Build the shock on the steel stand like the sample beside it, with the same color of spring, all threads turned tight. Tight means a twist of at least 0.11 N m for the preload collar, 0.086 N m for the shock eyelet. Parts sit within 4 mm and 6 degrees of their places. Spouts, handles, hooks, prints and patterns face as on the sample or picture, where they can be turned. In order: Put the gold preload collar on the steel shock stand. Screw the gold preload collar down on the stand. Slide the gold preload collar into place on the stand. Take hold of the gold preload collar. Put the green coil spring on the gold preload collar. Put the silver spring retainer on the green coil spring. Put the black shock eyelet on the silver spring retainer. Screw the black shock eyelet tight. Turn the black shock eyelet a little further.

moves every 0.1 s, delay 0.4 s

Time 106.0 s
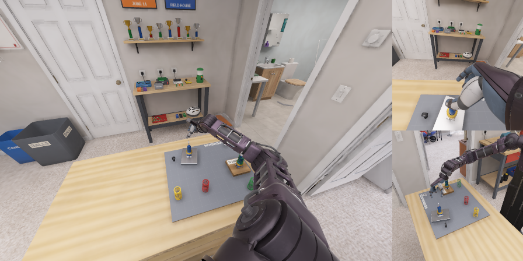C539 R490619388445583505510500600031t512509604i513570605m505536562r492534556l482533550e561595316 E458538

B489485554
B488482564
B487481570
B486480573
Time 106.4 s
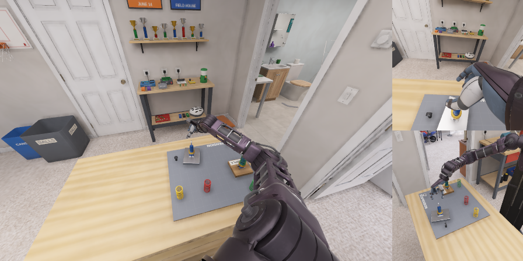C539 R490619388445583505510500600031t512509604i513570605m505536562r492534556l482533550e560595317 E458538

B486480571
B487482568
B488484561
B490486551
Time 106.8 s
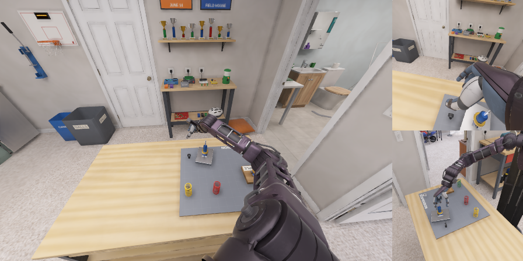C539 R490619388445583505510500600031t512509604i513570605m505536562r492534556l482533550e559595318 E458538

B493489538
B496494524
B498498510
hold
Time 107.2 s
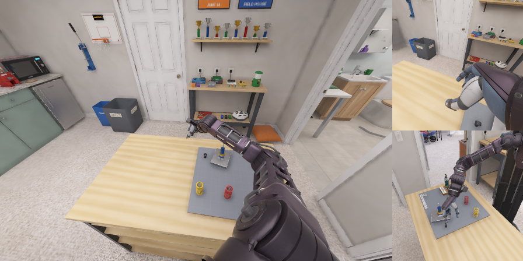C539 R490619388445583505510500600031t512509604i513570605m505536562r492534556l482533550e560595317 E458538

hold
hold
hold
hold
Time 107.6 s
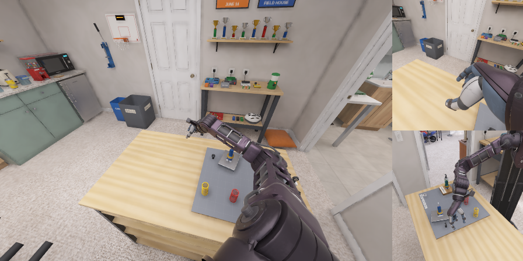C539 R490619388445583505510500600031t512509604i513570605m505536562r492534556l482533550e561595316 E458538

hold
hold
R504500495500500499500
R510501491
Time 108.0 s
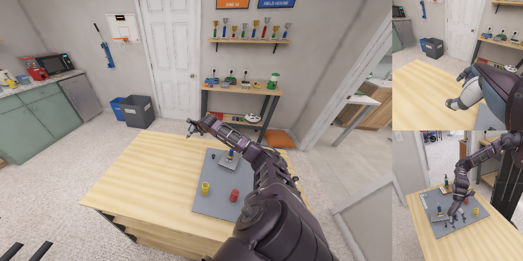C539 R490619388445583505510500600031t512509604i513570605m505536562r492534556l482533550e561595316 E458538

R520503484500500497500
R529504479500500495500
R539505474499500494500
R544505473499499493500e540476477
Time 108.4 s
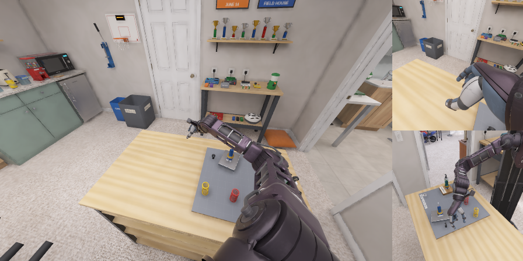C539 R492619387445584505510500600031t512509604i513570605m505536562r492534556l482533550e563594315 E458538

R547505474499499493500e535489470
R549505476499499492500e529504465
R551505477499499492500e525511461
R552505477499499492500t500502500i500499500e522513459
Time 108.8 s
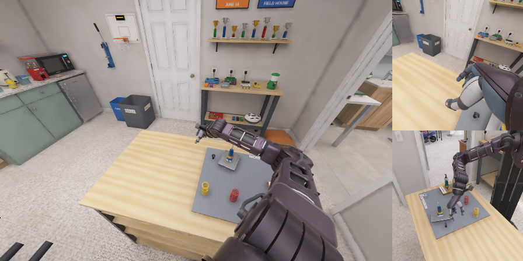C539 R506622378452587505510500600031t512509604i513570605m505536562r492534556l482533550e578586309 E458538

R553505477500500492500t500501500
R552505476499500492500
R550505474499500492500
R547504471499500492500e511510456
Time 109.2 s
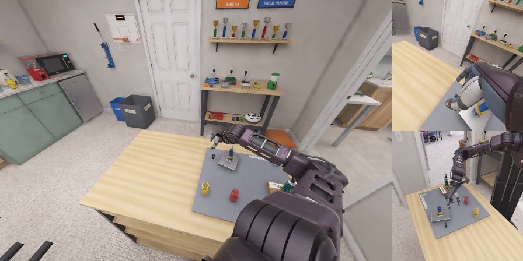C539 R526624368460592503508500600031t512510604i513569605m505536562r492534556l482533550e588589294 E458538

R544503466499500493500e507513453
R541501462499499493500e502516451
R539501459500499493500e499514450
R538501457499500494500e500506448
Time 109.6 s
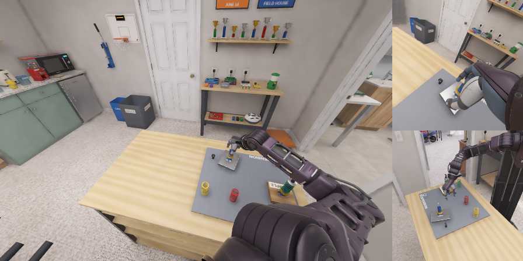C539 R547626358470595503508500600030t512510604i513569605m505536562r492534556l482533550e594593276 E458538

R537500458499500494500e496505450
R537500458499500494500e492505452
R536501458499499494500e492500453
R536501458499499494500e497486452
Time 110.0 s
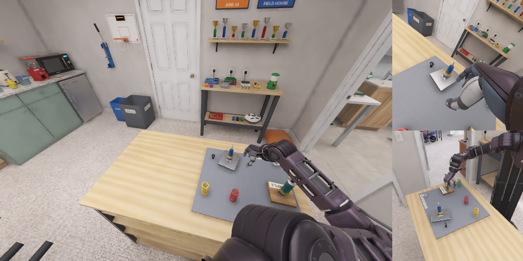C539 R563626343479598502507499600030t512510604i513569605m505536562r492534556l482533550e594597256 E458538

R536500458500500494500e496480453
R536500458500500494500
R533503460499500495500
R528508462499500495500e484494466
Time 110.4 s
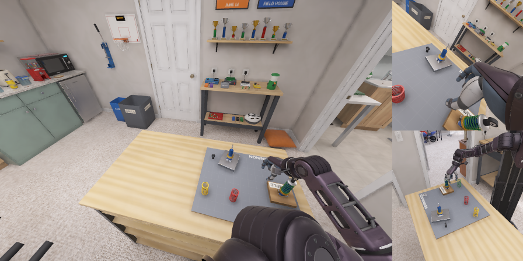C539 R579626326486599501506500600030t512510604i513569605m505536562r492534556l482533550e591597237 E458538

R521517464499500495500e480502470
R515524467500499495500
R509527471500499496500
R504526477499500497500
